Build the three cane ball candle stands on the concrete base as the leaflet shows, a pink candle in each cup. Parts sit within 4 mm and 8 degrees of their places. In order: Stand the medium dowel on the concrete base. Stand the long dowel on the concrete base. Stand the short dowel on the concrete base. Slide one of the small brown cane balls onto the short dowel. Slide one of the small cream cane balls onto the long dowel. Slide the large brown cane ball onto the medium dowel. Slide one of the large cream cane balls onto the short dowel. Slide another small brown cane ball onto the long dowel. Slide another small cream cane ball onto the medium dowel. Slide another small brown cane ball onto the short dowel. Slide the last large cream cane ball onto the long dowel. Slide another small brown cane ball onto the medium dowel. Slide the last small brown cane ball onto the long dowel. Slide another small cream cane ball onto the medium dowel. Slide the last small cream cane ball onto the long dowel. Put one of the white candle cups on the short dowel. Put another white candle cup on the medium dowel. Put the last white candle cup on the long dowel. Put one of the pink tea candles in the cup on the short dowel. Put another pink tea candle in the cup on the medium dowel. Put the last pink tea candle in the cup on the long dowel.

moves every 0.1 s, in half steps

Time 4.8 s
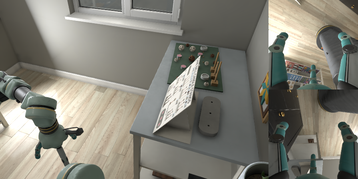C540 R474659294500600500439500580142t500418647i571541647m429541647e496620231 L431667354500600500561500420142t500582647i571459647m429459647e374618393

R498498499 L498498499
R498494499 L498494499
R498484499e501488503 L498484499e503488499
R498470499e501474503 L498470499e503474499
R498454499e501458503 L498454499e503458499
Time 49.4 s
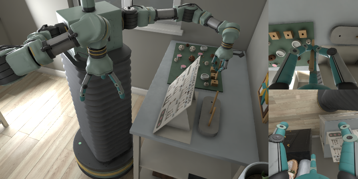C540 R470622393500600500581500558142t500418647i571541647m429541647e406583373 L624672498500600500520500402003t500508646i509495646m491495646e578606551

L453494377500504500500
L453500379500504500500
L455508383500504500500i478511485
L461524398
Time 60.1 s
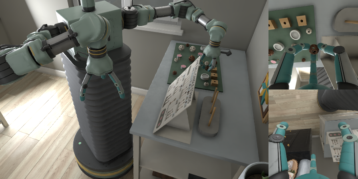C540 R470621393500600500581500558142t500418647i571541647m429541647e406583373 L611672504500600500516500401025t500523646i517491646m482490646e573605564

L519448381
L513450379
L503458378
L497466377
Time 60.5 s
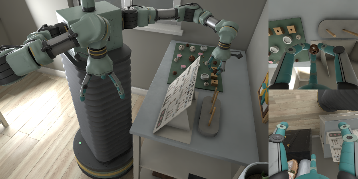C540 R470622393500600500581500558142t500418647i571541647m429541647e406583373 L615664483499600500516500401025t500523646i517491646m482490646e579604545

L490486391
L486502410
L487518443
L491522471
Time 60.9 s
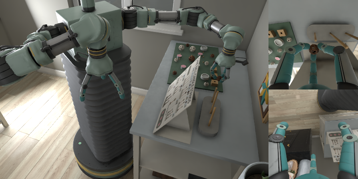C540 R470622393500600500581500558142t500418647i571541647m429541647e406583373 L614664466500600500516500401025t500523646i517491646m482490646e581604530

L495516491
hold
hold
hold
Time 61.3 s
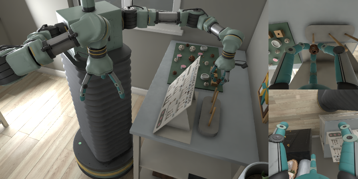C540 R470621393500600500581500558142t500418647i571541647m429541647e406583373 L613666465500600500516500401025t500523646i517491646m482490646e581605529

L496496500
L496498500
L496510502
L496526504
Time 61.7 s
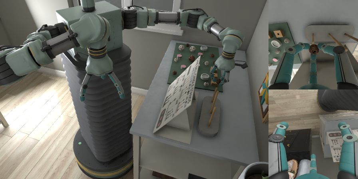C540 R470622393500600500581500558142t500418647i571541647m429541647e406583373 L613667465500600500516500401025t500523646i517491646m482490646e581606529

L496538504
L498542504
L498538502t500489495i489507495m513506494
L498538502
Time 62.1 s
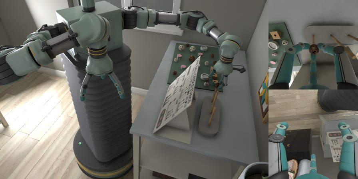C540 R470622393500600500581500558142t500418647i571541647m429541647e406583373 L613674466500600500516500401025t500522646i517491646m482490646e581609529

L496552500
L496570500
L496584500
L498588502
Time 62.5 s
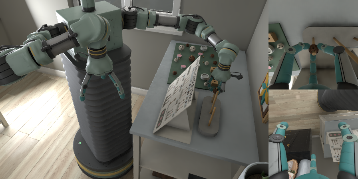C540 R470622393500600500581500558142t500418647i571541647m429541647e406583373 L613685465500600500516500401025t500522646i518490646m483489646e581614528

L498580502
L498568502
L498548502t500490496m512508494
L496530502
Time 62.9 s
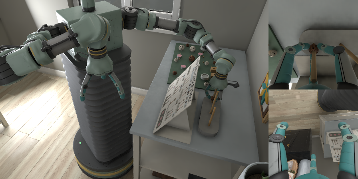C540 R470622393500600500581500558142t500418647i571541647m429541647e406583373 L613699466500600500516500401025t500522646i518490646m483489646e580621526

L496512500
hold
L498498500
hold
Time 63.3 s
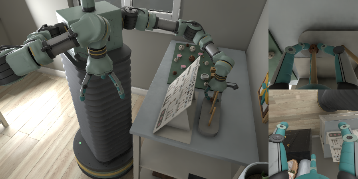C540 R470622393500600500581500558142t500418647i571541647m429541647e406583373 L613701466500600500516500401025t500522646i518490646m482490646e580622525

hold
Lt500493497i491506496m509506496
L496494502t500498499i497502499m503502499
L496492502t500501500i501500500m499500500
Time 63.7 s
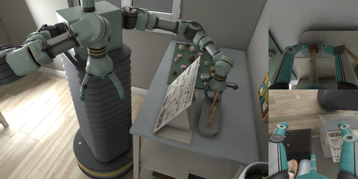C540 R470622393500600500581500558142t500418647i571541647m429541647e406583373 L613701466500600500516500401027t500523646i518490647m482490646e580622525

Lt500502500i502499500m498499500
L498492500t500503500i503498500m497498500
L498490500t500504500i503498500m497498500
L498480500t500512500i512493500m489494500
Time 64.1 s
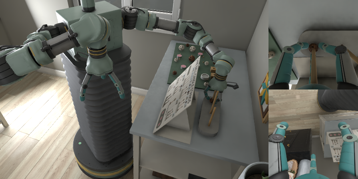C540 R470622393500600500581500558142t500418647i571541647m429541647e406583373 L613700465500600500516500401034t500527646i521488647m479488646e580622525

L496466502t500510500m489494500
L496436502
L496408502i504497500
L498386502
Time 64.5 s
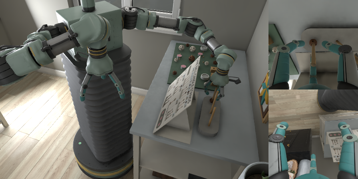C540 R470622393500600500581500558142t500418647i571541647m429541647e406583373 L613691465500600500516500401055t500536646i531483647m469482647e581617527

L497382506t500501501
L500396520502496500500
L504416545502492500500
L509444577500486500500
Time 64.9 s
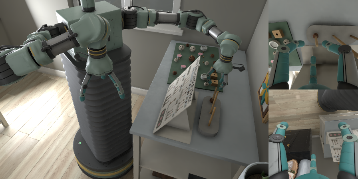C540 R470622393500600500581500558142t500418647i571541647m429541647e406583373 L614672470500600500519500402057t500537647i532482647m468482647e581609532

L510470605500482500500
L511498622500480500500
L510520626500480500500
L509542619500480500500
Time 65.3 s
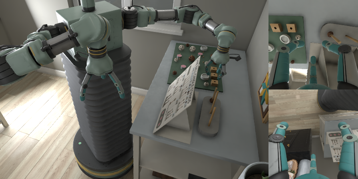C540 R470621393500600500581500558142t500418647i571541647m429541647e406583373 L616672490500600500530500405057t500537647i532482647m468482647e579607548

L506558611500482500500
L503578597502482500500
L503590581500486500500
L503592558500490500500
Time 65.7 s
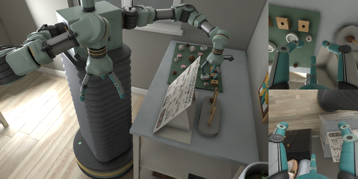C540 R470622393500600500581500558142t500418647i571541647m429541647e406583373 L617686506500600500540500408057t500537647i532482647m468482647e575609560

L500584540500494500500
L498564520
L497544508
L498522504
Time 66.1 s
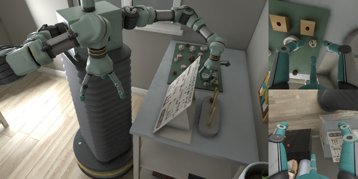C540 R470622393500600500581500558142t500418647i571541647m429541647e406583373 L618698510500600500541500409057t500537647i532482647m468482647e574612560

hold
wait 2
L496496500
L496500500t500495500i496502500m504502500
L496520500t500494500i495503500
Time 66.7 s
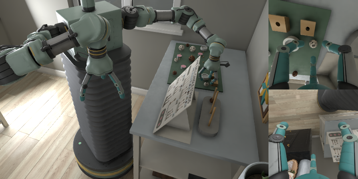C540 R470622393500600500581500558142t500418647i571541647m429541647e406583373 L618699510500600500541500409056t500536647i531482647m469482647e574613560

L496540500t500494500m504502500
L496548500t500494500i495503500m504502500
L496540500t500494500i495503500m504502500
L498522502t500494500i495503500m504502500
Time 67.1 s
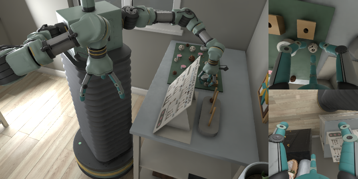C540 R470622393500600500581500558142t500418647i571541647m429541647e406583373 L617705510500600500541501409043t500529647i526485647m473484646e575616557

L498508502t500494500i495503500m504502500
Lt500494500i495503500m504502500
Lt500494500i495503500m504503500
Lt500494500i495503500m504503500
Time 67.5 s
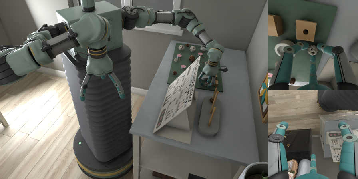C540 R470622393500600500581500558142t500418647i571541647m429541647e406583373 L617707510500600500541500409029t500520647i519489647m478487647e575616557

Lt500494500i495503500m504503500
Lt500496498i496503498m504502498
Lt500493496i490506495m509505496
L496492500t500489494i485508492m514508493
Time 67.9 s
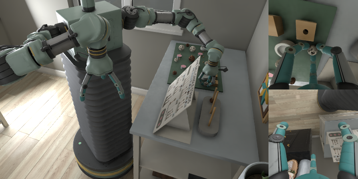C540 R470622393500600500581500558142t500418647i571541647m429541647e406583373 L617707510500600500541500409026t500518647i518490647m479488647e575616557

L496486500i486508492
L498474500
L498458498
L497430488
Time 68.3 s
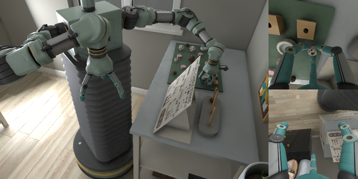C540 R470622393500600500581500558142t500418647i571541647m429541647e406583373 L617704510500600500541500409024t500518646i517490646m480488646e575615558

L494404473500502500500
L493388449500506500500
L489388427500508500500e515472467
L486394408500510500500
